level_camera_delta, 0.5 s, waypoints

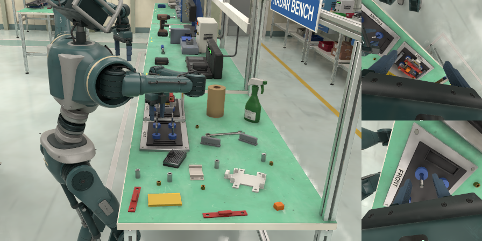R -86 693 1680, 0 100 1, 72 0 70, 49. L -261 457 1856, 0 100 0, -56 0 83, 110. Base. Camera 1619, 1 39 92, 100 -3 0

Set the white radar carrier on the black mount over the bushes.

R531446465500495499500 L500500500
